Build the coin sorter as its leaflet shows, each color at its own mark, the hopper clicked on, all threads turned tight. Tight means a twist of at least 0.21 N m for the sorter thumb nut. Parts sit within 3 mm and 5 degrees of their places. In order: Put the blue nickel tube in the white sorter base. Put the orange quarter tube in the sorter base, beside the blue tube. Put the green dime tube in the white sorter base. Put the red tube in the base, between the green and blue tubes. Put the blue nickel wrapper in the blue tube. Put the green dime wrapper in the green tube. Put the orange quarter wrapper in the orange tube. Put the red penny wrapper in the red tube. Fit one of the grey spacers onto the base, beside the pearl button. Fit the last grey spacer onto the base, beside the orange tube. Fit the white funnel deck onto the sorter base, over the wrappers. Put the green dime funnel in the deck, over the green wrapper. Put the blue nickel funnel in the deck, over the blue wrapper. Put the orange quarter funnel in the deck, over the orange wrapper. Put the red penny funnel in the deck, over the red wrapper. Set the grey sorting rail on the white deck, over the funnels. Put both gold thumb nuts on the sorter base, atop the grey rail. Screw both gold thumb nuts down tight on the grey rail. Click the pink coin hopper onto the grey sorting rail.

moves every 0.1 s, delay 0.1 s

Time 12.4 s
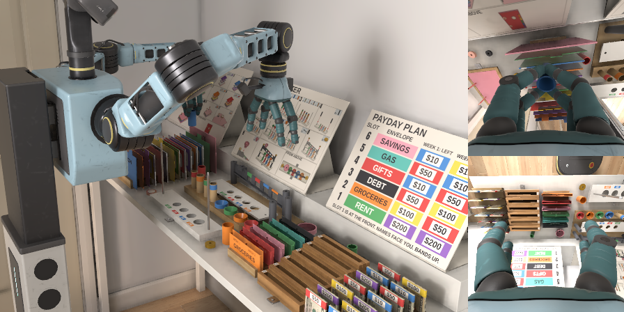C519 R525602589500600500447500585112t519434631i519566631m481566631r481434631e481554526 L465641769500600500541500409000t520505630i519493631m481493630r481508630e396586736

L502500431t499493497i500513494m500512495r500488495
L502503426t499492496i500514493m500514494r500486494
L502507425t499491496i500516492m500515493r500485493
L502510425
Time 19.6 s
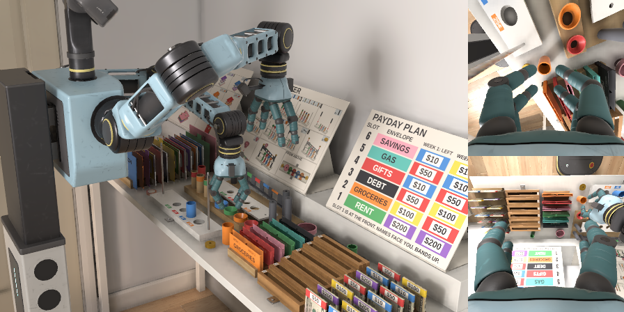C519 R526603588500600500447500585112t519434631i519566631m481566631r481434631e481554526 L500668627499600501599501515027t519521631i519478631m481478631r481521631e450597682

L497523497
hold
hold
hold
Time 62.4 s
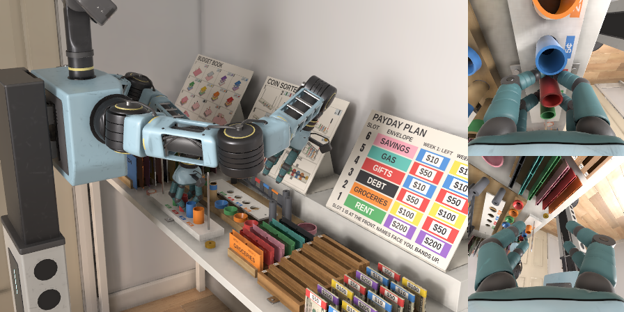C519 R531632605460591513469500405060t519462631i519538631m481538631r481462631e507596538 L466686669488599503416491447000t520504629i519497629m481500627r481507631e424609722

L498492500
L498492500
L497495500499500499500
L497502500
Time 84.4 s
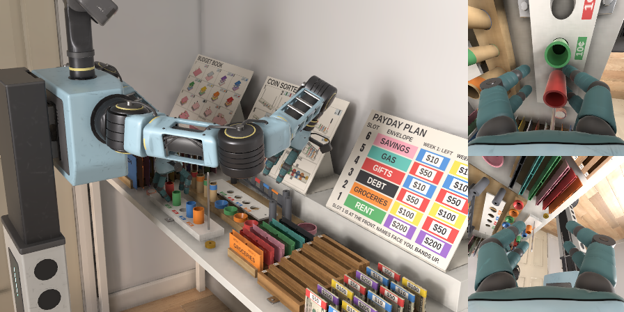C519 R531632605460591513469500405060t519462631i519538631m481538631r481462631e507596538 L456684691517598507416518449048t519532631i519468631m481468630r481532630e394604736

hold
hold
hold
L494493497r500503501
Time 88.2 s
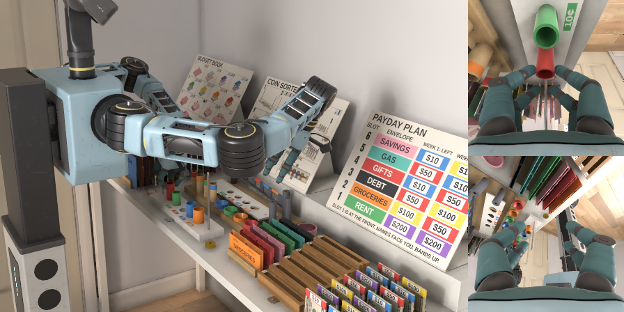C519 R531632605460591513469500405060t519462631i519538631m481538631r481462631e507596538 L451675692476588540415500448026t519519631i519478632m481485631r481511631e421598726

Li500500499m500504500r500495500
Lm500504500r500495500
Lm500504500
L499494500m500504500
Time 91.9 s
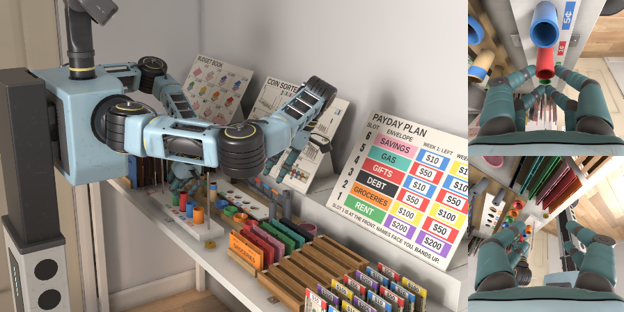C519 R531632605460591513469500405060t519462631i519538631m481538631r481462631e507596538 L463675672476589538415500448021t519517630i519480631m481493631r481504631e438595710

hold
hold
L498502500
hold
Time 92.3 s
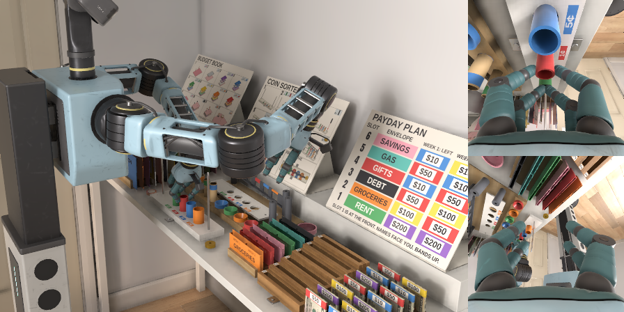C519 R531632605460591513469500405060t519462631i519538631m481538631r481462631e507596538 L463678672476589539415500448021t519517630i519480631m481493631r481504631e439597709

hold
L499500500
Lt500493498i500512496m500511494r500487494
Lt500498499i500504499m500504498r500496498
Lt500501500i500499500m500499500r500501500
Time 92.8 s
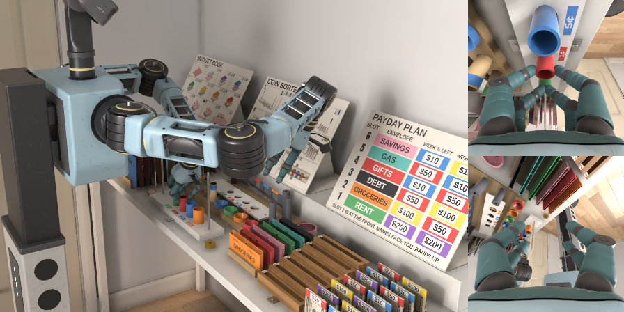C519 R531632605460591513469500405060t519462631i519538631m481538631r481462631e507596538 L463678672477589538415500448022t519518630i519480631m481493631r481504631e439597709

Lt500503500i500497500m500497500r500504500
Lt500505500i500495500m500495500r500505500
Lt500510500i500491500m500485500r500518500
Lt500506501i500494500m500486500r500517500
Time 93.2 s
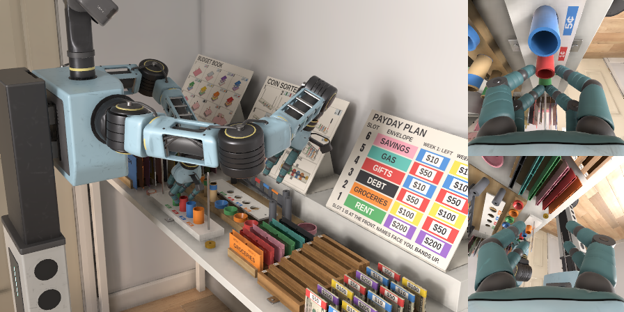C519 R531632605460591513469500405060t519462631i519538631m481538631r481462631e507596538 L463678672477589538415500448030t519522630i519476631m481489631r481509631e439597709

Lt500500501i500500501m500489500
L499499500i500504501
L499495500t500498500i500504500
L499489501499500500500
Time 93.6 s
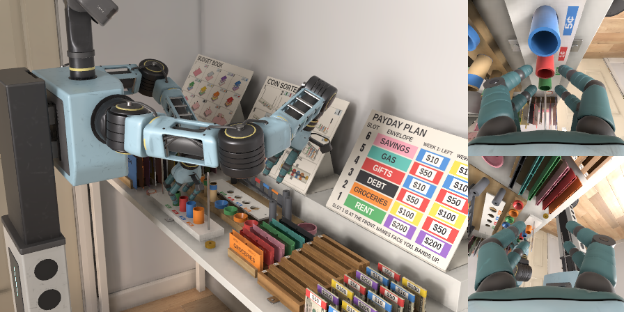C519 R531632605460591513469500405060t519462631i519538631m481538631r481462631e507596538 L463678672477589538415500448035t519525631i519474632m481476631r481524631e439597709

L502480502497500498500
L507473504494500496500
L515474508489500493500
L521480511484500491500
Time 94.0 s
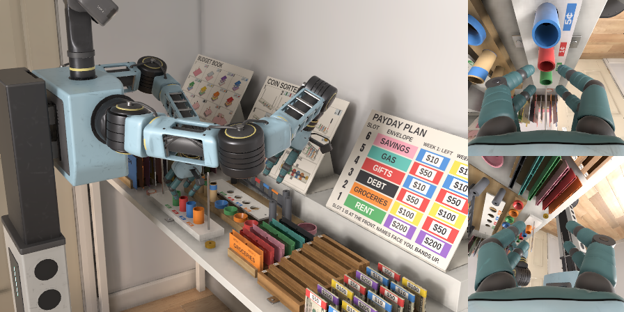C519 R531632605460591513469500405060t519462631i519538631m481538631r481462631e507596538 L465672672479591535415500448033t519524631i519475631m481475631r481524631e436593713

L525486513481500489500
L527489514480500488500
L528490514480500487500
L528491514479500487500
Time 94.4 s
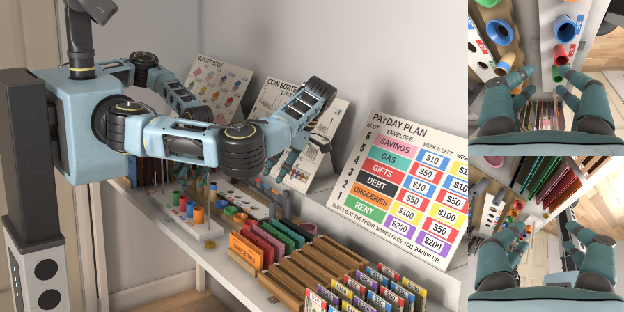C519 R531632605460591513469500405060t519462631i519538631m481538631r481462631e507596538 L473668675489598517415500448033t519524631i519476631m481475631r481524631e428592721

L528492515479500487500
L528492515479500487500
L528493515479500487500
L527494514480499487500
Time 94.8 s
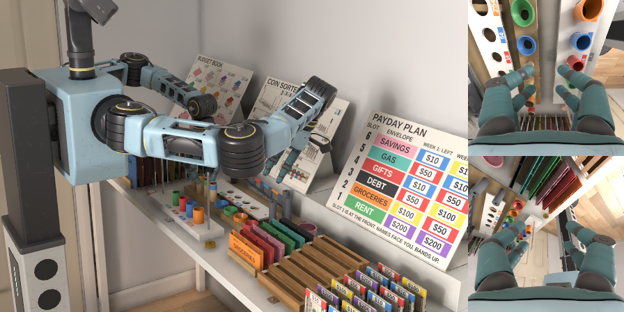C519 R531632605460591513469500405060t519462631i519538631m481538631r481462631e507596538 L482665679502600495415499448033t519524631i519476631m481475631r481524631e419595727

L521500512484499489500
L514507509490499492500
L507508505494500495500
hold
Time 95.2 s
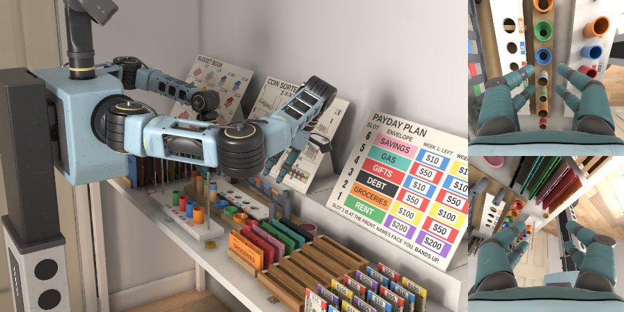C519 R531632605460591513469500405060t519462631i519538631m481538631r481462631e507596538 L489666682513597479415500447033t519524631i519476631m481475631r481524631e415598729

hold
hold
hold
L499508499
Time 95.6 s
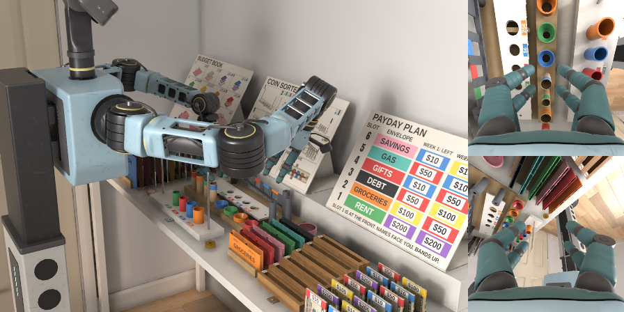C519 R531632605460591513469500405060t519462631i519538631m481538631r481462631e507596538 L489667683514596478415500447033t519524631i519476631m481475631r481524631e415599730

L499516499
L499521499
L499520500t500495500i500505500m500505500r500495500
L499514500
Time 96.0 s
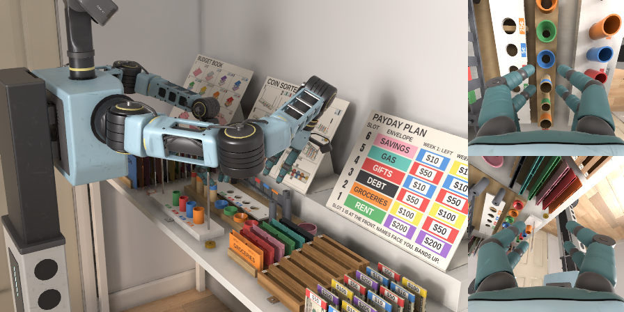C519 R531632605460591513469500405060t519462631i519538631m481538631r481462631e507596538 L490672682514596478415500447031t519523631i519476631m481476631r481524631e415601729

L499509500t500495500i500505500m500505500r500495500
Lt500495500i500505500m500505500r500495500
Lt500495500i500505500m500505500r500495500
Lt500495500i500505500m500505500r500495500
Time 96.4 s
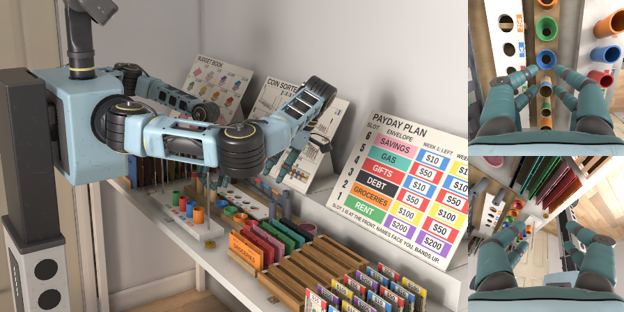C519 R531632605460591513469500405060t519462631i519538631m481538631r481462631e507596538 L490674682514596478415500447018t519517631i519483631m481482631r481518631e416602729

Lt500495500i500505500m500500499r500500499
Lt500495500i500505500m500500499r500500499
Lt500495500i500505500
Lt500495500i500505500
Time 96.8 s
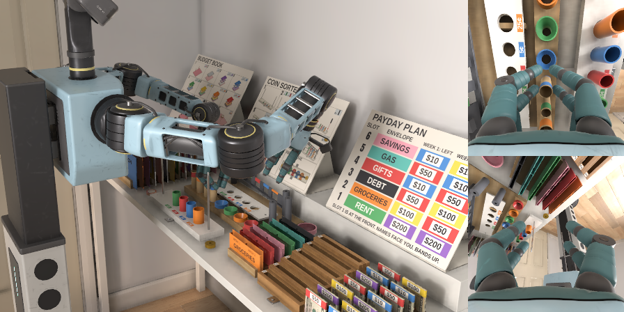C519 R531632605460591513469500405060t519462631i519538631m481538631r481462631e507596538 L490674682514596478415500447006t519510631i519488631m481481631r481519631e416602729

Lt500495500i500505500m500500501
Lt500495500i500505500m500500501r500500501
L498498500t500498500i500503500m500501500r500499500
L499492500t500498499i500505498m500506498r500495499
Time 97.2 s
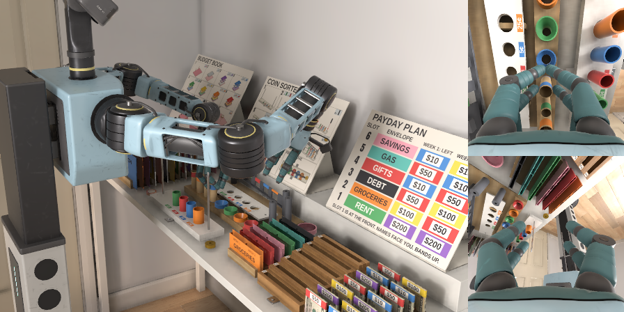C519 R531632605460591513469500405060t519462631i519538631m481538631r481462631e507596538 L490674682514596478415500447000t519506631i519492632m481481632r481519631e415602729

L499485500t500498498i500504497r500495498e500491501
L499482500t500496498i500506497m500507498r500493498
L499483500i500505498
L498488500
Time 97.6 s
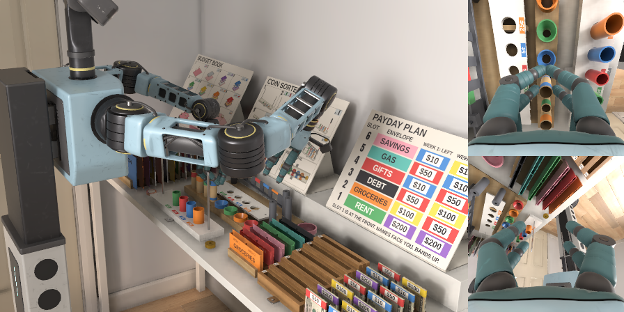C519 R531632605460591513469500405060t519462631i519538631m481538631r481462631e507596538 L490670682514596478415500447000t519506631i519493631m481483631r481517631e415600729

hold
hold
hold
Lt500497499i500505498
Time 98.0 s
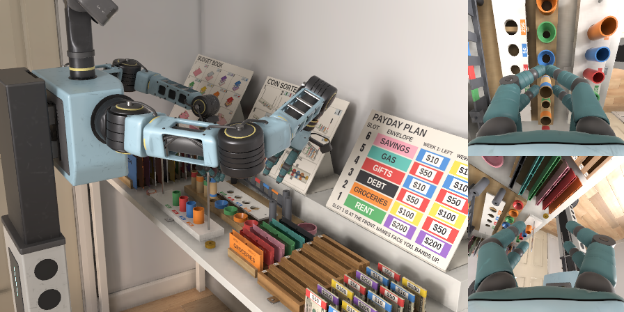C519 R531632605460591513469500405060t519462631i519538631m481538631r481462631e507596538 L490668682514596478415500447000t519505631i519493631m481483631r481517631e415599729

hold
L498498499
L496492494t500498499
L491484486i500504498
L484477473
L477473461
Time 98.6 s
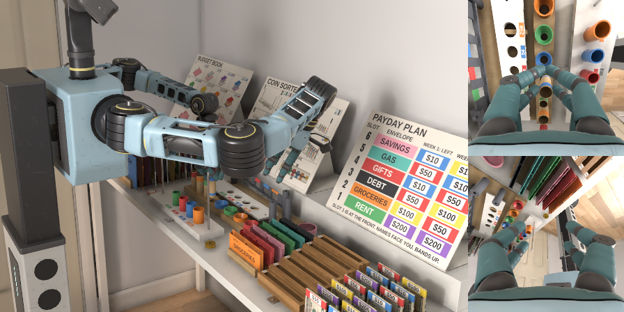C519 R531632605460591513469500405060t519462631i519538631m481538631r481462631e507596538 L488665679514596478415500447000t519506631i519493631m481483631r481517631e415598730

L471472452
L468474448500500501500
L468477448
L470483451e514488492
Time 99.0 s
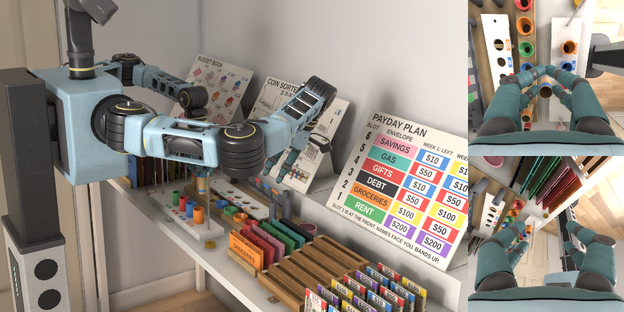C519 R531632605460591513469500405060t519462631i519538631m481538631r481462631e507596538 L479657664514597478415501447000t519506631i519493631m481483631r481517631e417594729

L478495464
L486508479
L493511491
hold
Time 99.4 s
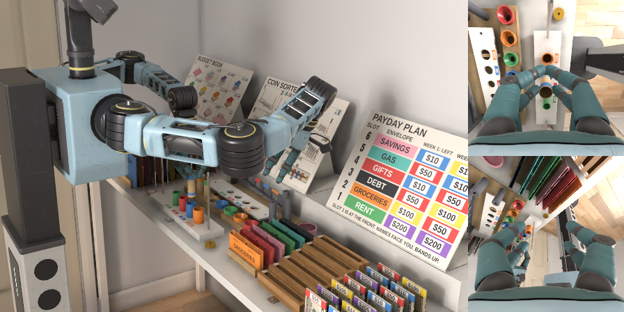C519 R531632605460591513469500405060t519462631i519538631m481538631r481462631e507596538 L474657655514597478415500447000t519506631i519493631m481483631r481517631e420593727

hold
hold
hold
L499503500
L499506501
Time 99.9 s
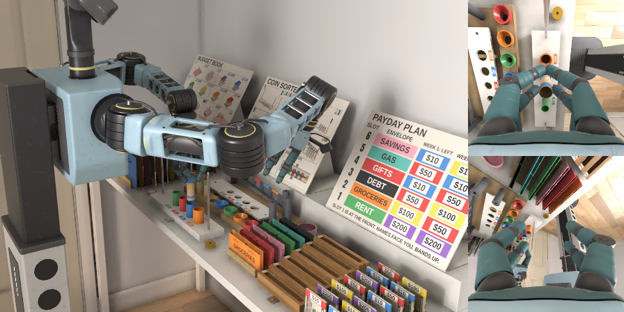C519 R531632605460591513469500405060t519462631i519538631m481538631r481462631e507596538 L474657655514597478415500447000t519506631i519493631m481483631r481517631e420593727

L499509501t500498499
L499509501
L498508500
L498507500
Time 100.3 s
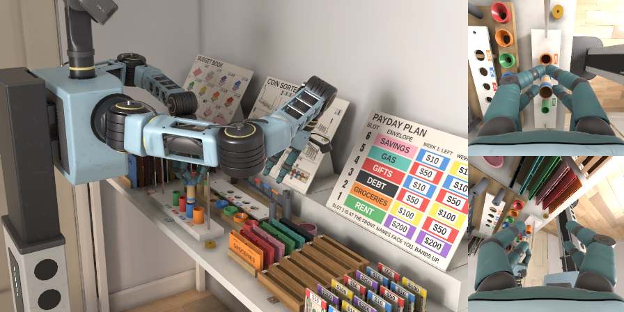C519 R531632605460591513469500405060t519462631i519538631m481538631r481462631e507596538 L474660655513597478415500447000t519506631i519493631m481483631r481517631e420595727

hold
hold
L499501500i500503499
hold
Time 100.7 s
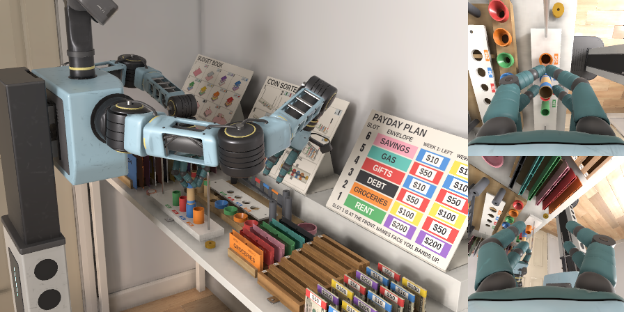C519 R531632605460591513469500405060t519462631i519538631m481538631r481462631e507596538 L474662655514597478415500447000t519506631i519493631m481483631r481517631e420595727

hold
Li500503498
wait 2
L499506501t500499499
L499514501
L499524501499500500500
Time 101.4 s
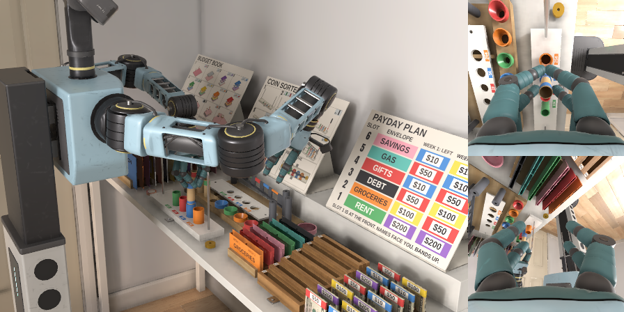C519 R531632605460591513469500405060t519462631i519538631m481538631r481462631e507596538 L474662655514597478415500447000t519506630i519493630m481483631r481517631e420596726

L499530501
L499528501t500498499
L498522500
L498513500
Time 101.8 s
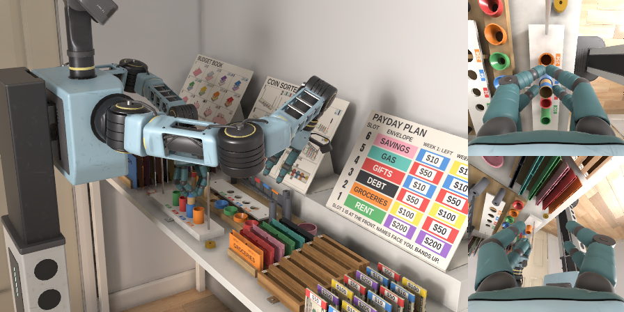C519 R531632605460591513469500405060t519462631i519538631m481538631r481462631e507596538 L474670655513596477415499447000t519506630i519493630m481483631r481517631e421599726

hold
hold
hold
hold
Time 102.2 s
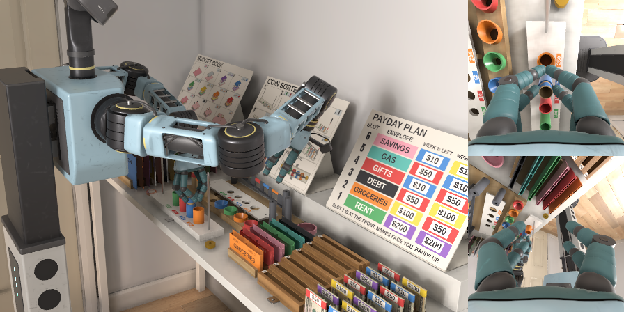C519 R531632605460591513469500405060t519462631i519538631m481538631r481462631e507596538 L474673655513596477415499447000t519506630i519493630m481483631r481517631e421601726

hold
hold
hold
hold
hold
hold
L499500500
hold
hold
hold
Li500504499
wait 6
Lt499500500i500501499m500505499r500495499
Lt500507500i500494500m500501499r500499499
Lt500515501i500486501m500496500r500504500
Lt500516501i500484501m500495500r500505500
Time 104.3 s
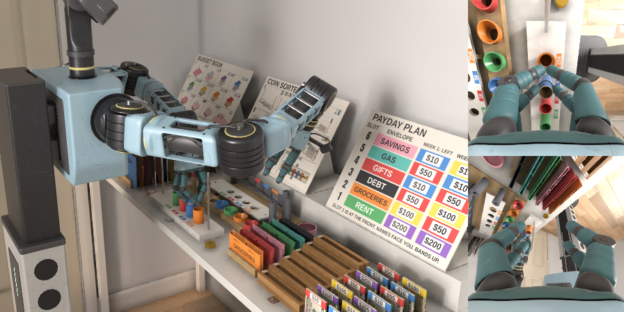C519 R531632605460591513469500405060t519462631i519538631m481538631r481462631e507596538 L474673655513596477415499447009t519513631i519488631m481481631r481519631e421601726

Lm500495500r500505500
Li500494500m500497500r500503500
Lt500501500m500499500r500501500
hold
L499497501t500499500i500501500
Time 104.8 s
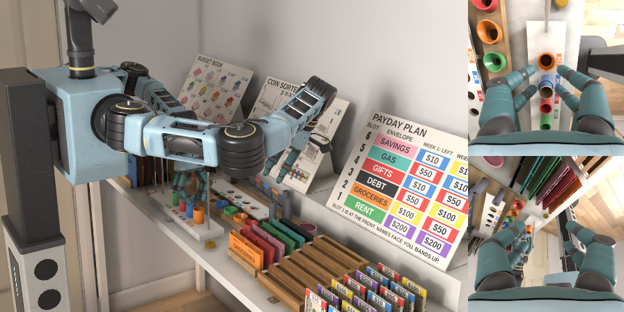C519 R531632605460591513469500405060t519462631i519538631m481538631r481462631e507596538 L474673655513596477415499447031t519524631i519476631m481477631r481523631e421601726

L499492501
L500484504
L502474511
L506472524
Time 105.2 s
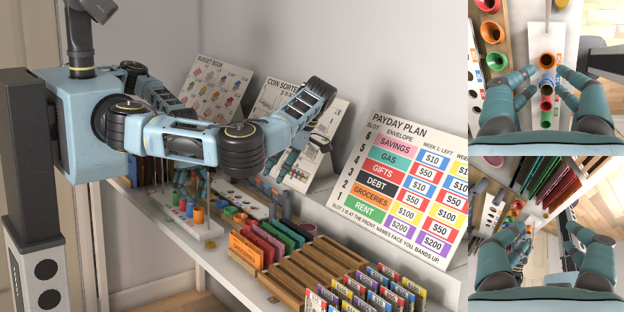C519 R531632605460591513469500405060t519462631i519538631m481538631r481462631e507596538 L475670656514596477415499447029t519523631i519477631m481477631r481523631e420599727

L511476541
L514485555501500500500
L516491563
L517496566
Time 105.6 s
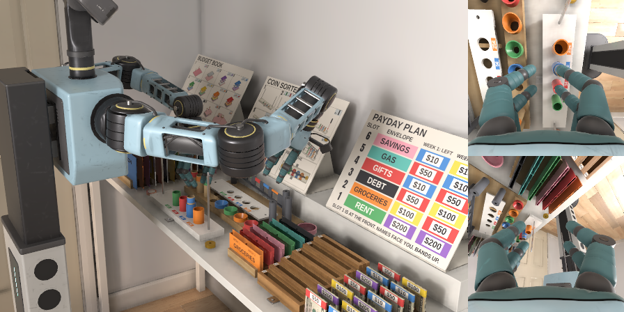C519 R531632605460591513469500405060t519462631i519538631m481538631r481462631e507596538 L479664670514596477415500447029t519523631i519478631m481477631r481523631e413597731

L517498566
L515502558
L510508542
L505511526
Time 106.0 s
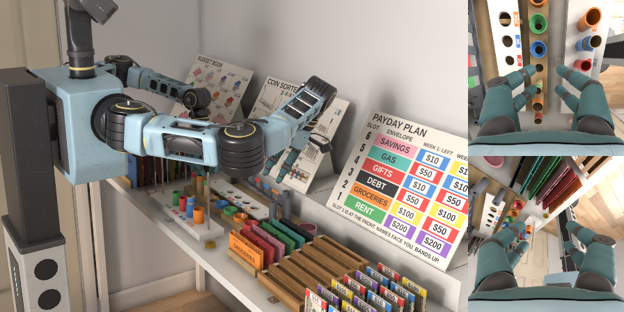C519 R531632605460591513469500405060t519462631i519538631m481538631r481462631e507596537 L483664688513596477415499447029t519523631i519478631m481477631r481523631e408597733

hold
hold
hold
hold
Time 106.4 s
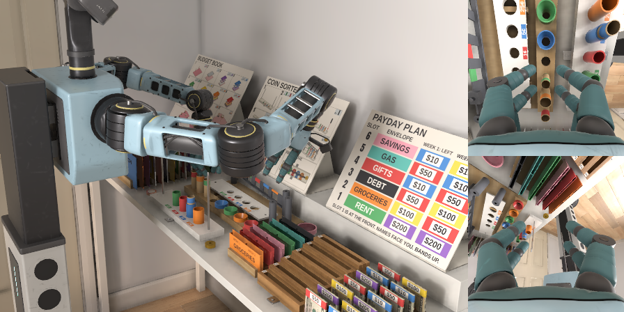C519 R531632605460591513469500405060t519462631i519538631m481538631r481462631e507596537 L484666691514597478415500447029t519523631i519478631m481477631r481523631e407598733

L499500500
hold
L499505500
L499513500e505502498
L499519500
L499521500
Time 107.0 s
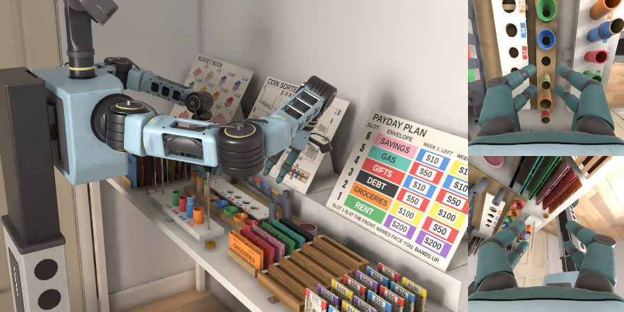C519 R531632605460591513469500405060t519462631i519538631m481538631r481462631e507596538 L484669691513597478415500447029t519523631i519478631m481477631r481523631e408599733

L499517500t500494500i500505500m500505500r500495500
L499512500
Lt500494500i500505500m500505500r500495500
Lt500494500i500505500m500505500r500495500
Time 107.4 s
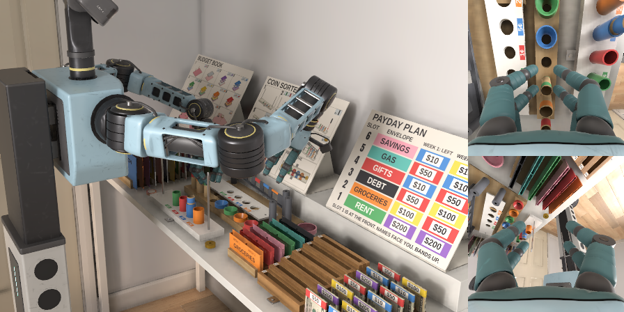C519 R531632605460591513469500405060t519462631i519538631m481538631r481462631e507596538 L484674691513597478415500447019t519517631i519482631m481481631r481519631e409600732

Lt500494500i500505500m500505500r500495500
Lt500494500i500505500m500505500r500495500
Lt500494500i500505500m500499500r500501500
Lt500494500i500505500m500499500r500501500
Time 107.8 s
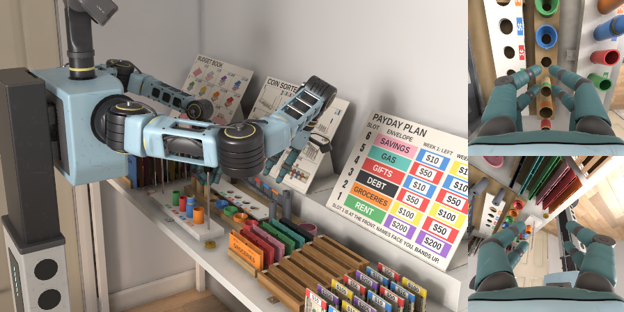C519 R531632605460591513469500405060t519462631i519538631m481538631r481462631e507596538 L484674691514597478415500447006t519510631i519487631m481483632r481517632e409600732

Lt500495500i500505500
Li500505500
Li500505500
Lt500497498i500504498m500506498r500494498
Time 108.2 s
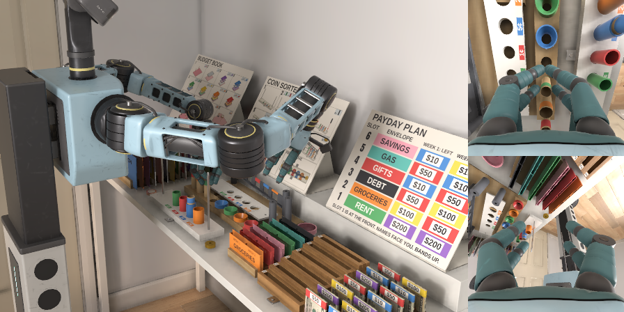C519 R531632605460591513469500405060t519462631i519538631m481538631r481462631e507596538 L484674691514597478415500447000t519506632i519492632m481483632r481518632e409600732

L499496500t500493496i500508495m500511496r500489496
L499489500t500496498i500504497m500506498r500494498
L499484500i500504498
L499482500
L498485500
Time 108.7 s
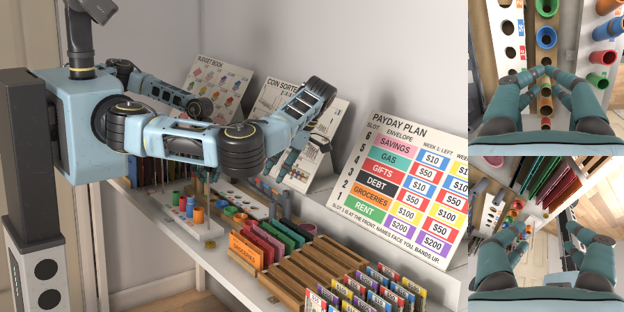C519 R531632605460591513469500405060t519462631i519538631m481538631r481462631e507596538 L484671691514597478415500447000t519504631i519492631m481484631r481516631e408599733

hold
hold
Li500504498
hold
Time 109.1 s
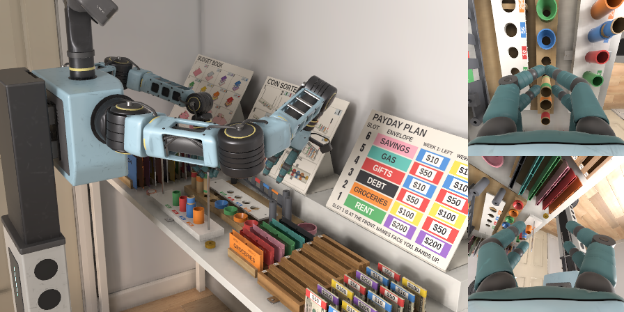C519 R531632605460591513469500405060t519462631i519538631m481538631r481462631e507596538 L484668691514597478415500447000t519504631i519492631m481484631r481516631e408598733

hold
L491489494t500498499
L482479488
L467470478
L455467470
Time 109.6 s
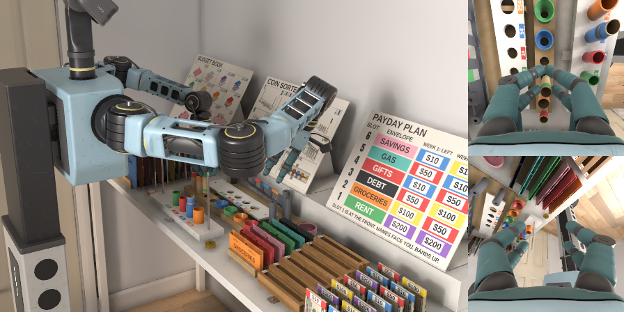C519 R531632605460591513469500405060t519462631i519538631m481538631r481462631e507596538 L482665689514597478415500447000t519505631i519492631m481484631r481516631e405596734

L446466464
L444470463
L456486471i500503499e484492503
L471504481500501501500
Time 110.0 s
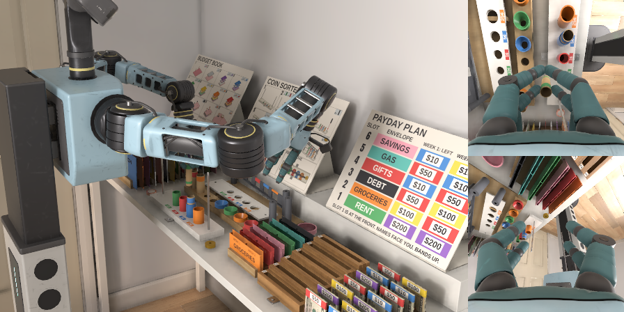C519 R531632605460591513469500405060t519462631i519538631m481538631r481462631e507596538 L467655679515596478415501447000t519505631i519492631m481484631r481516631e397593736

L485512491
hold
hold
L498501499
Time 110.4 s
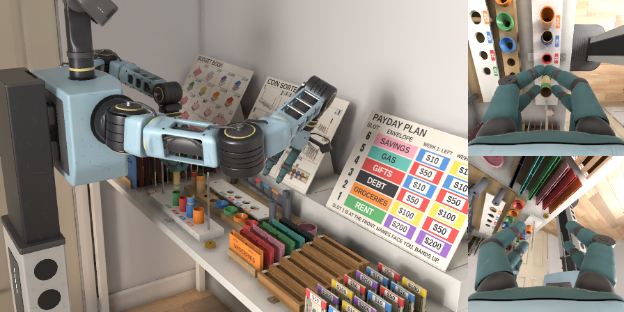C519 R531632605460591513469500405060t519462631i519538631m481538631r481462631e507596538 L462657676514597478415500448000t519505631i519491631m481484631r481516631e396593736

hold
hold
hold
L499503500
L499506500
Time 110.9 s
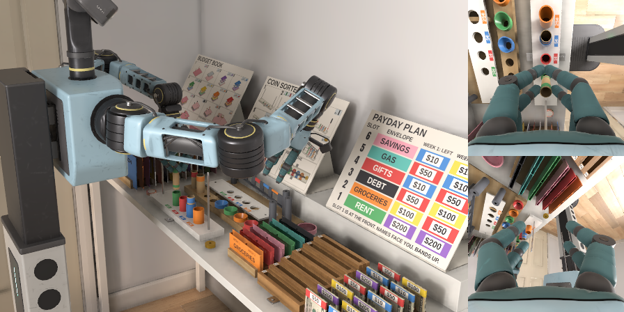C519 R531632605460591513469500405060t519462631i519538631m481538631r481462631e507596538 L462658675513597478415500448000t519505631i519491631m481484631r481516631e396593736

L499508500
L499508500
L499508500
L499507500
